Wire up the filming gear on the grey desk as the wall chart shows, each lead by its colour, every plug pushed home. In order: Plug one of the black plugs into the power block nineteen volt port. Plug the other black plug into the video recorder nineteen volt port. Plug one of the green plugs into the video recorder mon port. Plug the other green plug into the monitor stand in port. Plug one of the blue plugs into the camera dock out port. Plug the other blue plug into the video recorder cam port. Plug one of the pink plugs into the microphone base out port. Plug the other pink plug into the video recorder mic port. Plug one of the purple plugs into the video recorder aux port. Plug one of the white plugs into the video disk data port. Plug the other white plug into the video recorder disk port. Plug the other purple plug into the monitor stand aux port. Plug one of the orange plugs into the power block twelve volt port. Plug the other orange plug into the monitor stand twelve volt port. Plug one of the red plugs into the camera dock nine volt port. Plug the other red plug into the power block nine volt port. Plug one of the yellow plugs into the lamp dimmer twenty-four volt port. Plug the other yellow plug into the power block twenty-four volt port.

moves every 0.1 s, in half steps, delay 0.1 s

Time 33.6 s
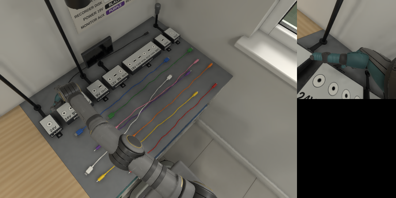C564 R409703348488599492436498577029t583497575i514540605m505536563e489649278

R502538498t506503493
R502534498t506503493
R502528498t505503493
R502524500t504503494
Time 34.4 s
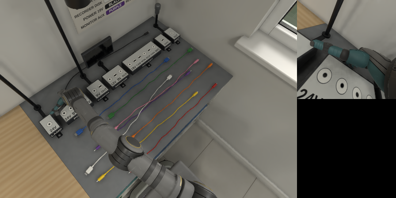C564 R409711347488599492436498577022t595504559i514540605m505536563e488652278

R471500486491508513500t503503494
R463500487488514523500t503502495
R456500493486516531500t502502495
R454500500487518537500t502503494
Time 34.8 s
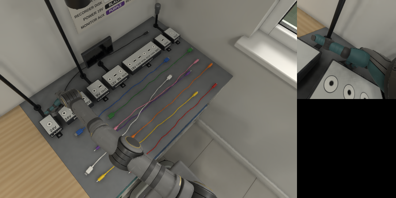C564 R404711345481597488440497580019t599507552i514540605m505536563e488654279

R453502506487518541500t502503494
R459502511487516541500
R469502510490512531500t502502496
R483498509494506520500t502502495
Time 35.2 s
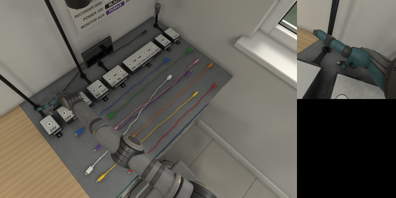C564 R397711346460591485448492585016t601510546i514540605m505536563e489659280

R496490502t502503495
R502476498t502504494
R506460494t501504494
R506446494t501503494
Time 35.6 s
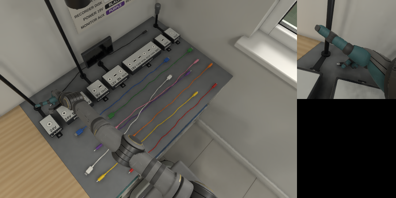C564 R395710346455588484450490586012t603514539i514540605m505536563e490659281

R506442494
R504446496
hold
R502480500
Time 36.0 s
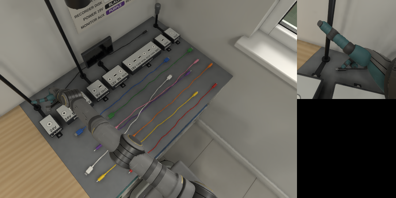C564 R396702345455588484450490586010t603516535i514540605m505536563e489651279

hold
hold
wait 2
Rt500498504i500503501
Rt491488524i498515503
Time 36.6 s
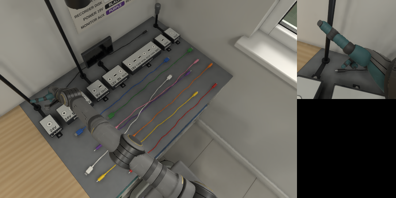C564 R396700345455588484450490586010t603516534i514540605m505536563e489650279

Rt474479546i498532503
Rt450477556i499541500
Rt427484547
Rt436493527
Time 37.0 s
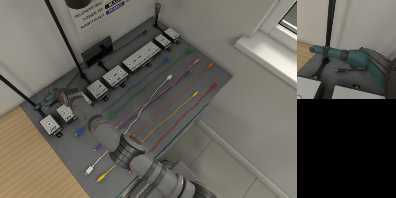C564 R396700345455588484450490586043t581495577i513566608m505536563e489650279

Ri500512497
hold
Rt491501500
R500498502498500504500t494506501i500494500
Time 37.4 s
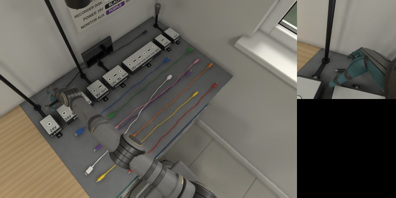C564 R396700345455588484450490586060t519489603i513586605m505536563e489650279

R500500504495500510500t496511501i500488501
R500502506491502517500t498515501i500488501e505496510
R501504508486504523500t499514500i500488500
R501504508482506527500t500512500i500489500
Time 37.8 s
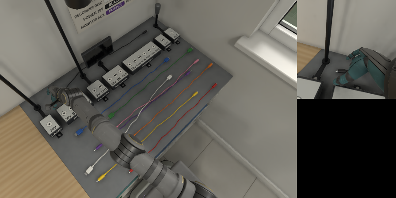C564 R396700346452586483451490586045t513499604i513577605m505536563e490650280

R501504510480510528500t500513500i500489500
R499504510480512525500t500513500i500489500
R497504510482512519500t500505500i500497500m500500499
R498504506487510513500t500498500i500498500m500500499
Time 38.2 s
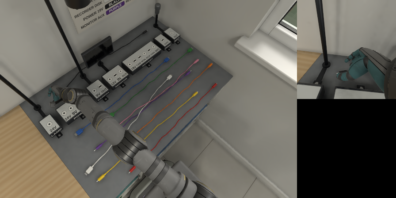C564 R395701347439576477456491589024t513514604i513564606m505536563e492649282

Rt500501500i500497500m500501500
Rt500503500m500500501
hold
Rt500504499i500495499m500499500
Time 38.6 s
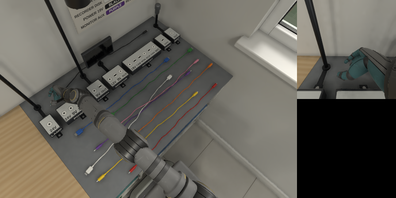C564 R395701348434571476460494591020t513516605i513560606m505537562e492650283

Rt501510498i501490497m500500498
Rt500501500i500501500m500500499
Ri499504501m500501500
Rm500500501
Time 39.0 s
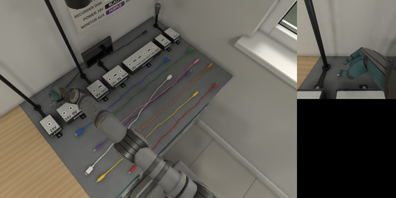C564 R395701348434571476460494591009t514523603i514553604m505536561e492650283

hold
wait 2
R510508495498490494500
R519516489495482488500
R527524484491474483500
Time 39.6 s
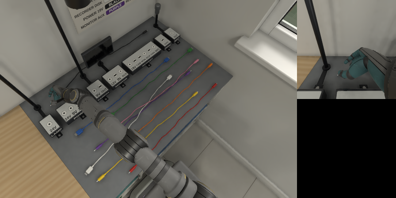C564 R395701347435572475459494591016t513520604i513559606m505536562e492650284

R529528482489470483500
R529528482489468481500
R529530482489470483500
R523530484493476485500
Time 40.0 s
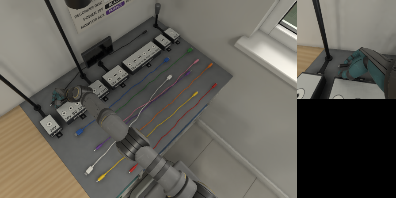C564 R399705344445575464447502585014t514521604i513559606m505536562e494653286

R519534489t495493501
R513534493t491487503
R506534496t487481504
Rt483477504
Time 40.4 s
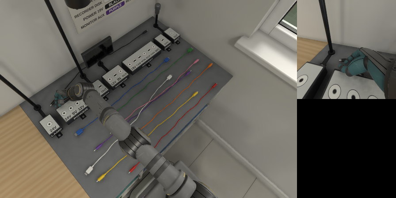C564 R402707343453577456439508579001t524534601i513559606m505536562e495658288

Rt482473504
Rt479471503
Rt477468503
Rt475466502
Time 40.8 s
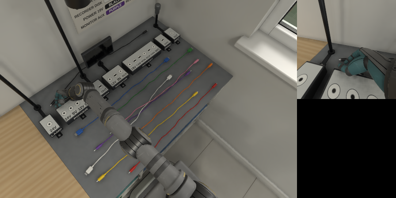C564 R402707343453577456439508579002t525533601i513559606m505536562e495660288

Rt472464500
Rt470462499
Rt468461497
Rt466460496
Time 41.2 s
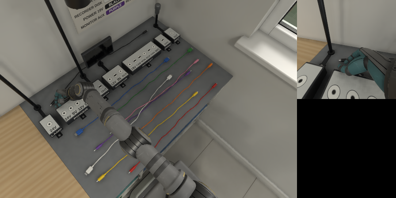C564 R401707343453576456440508579004t523532602i513559606m505536562e495660288

R506518494t466461495
R506498496502498498500
R504484502504506504500
R499474508509518513500t469462494
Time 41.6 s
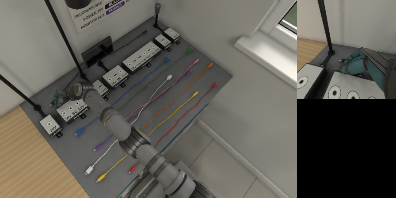C564 R401706343453577456440509579004t520531604i513559606m505536562e495659288

R489478513513530519500t473463494
R473492516514536521500t479467494
R466508519513534519500t485472494
R468522522509526513500t490477495
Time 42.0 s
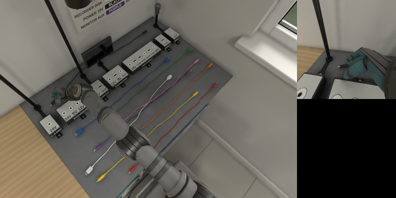C564 R399702345443575466449501586018t501517604i513559606m505536562e494650285

R472534520505516508500t495484496
R481540515t499489498
R489540507t503497500
R494542502t505502501
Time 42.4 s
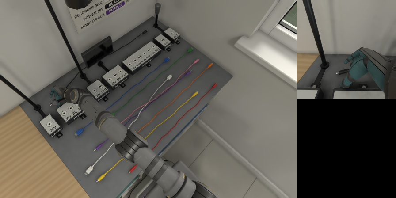C564 R394705349436573475459495591035t496500602i513559606m505536562e492657285

R498528502t507505501
R500520502t510512502
Rt509515501
R498514502t508517500
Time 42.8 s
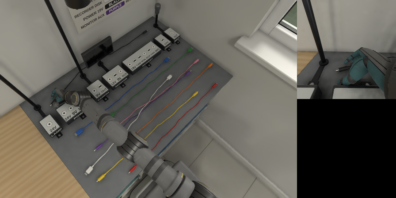C564 R394710349435572475459495591032t505503603i513559606m505536562e493664285

Rt505516499
Rt503513499
Rt501509499
hold
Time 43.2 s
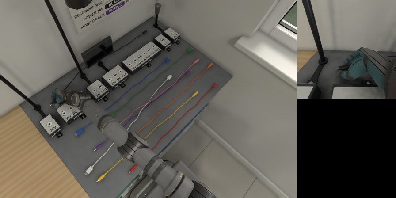C564 R393711349435572475459495591015t514521603i513559606m505536562e493666286

Rt499500501
Ri500495500
R500498500t498500502i500494500
Rt498501501i500493500
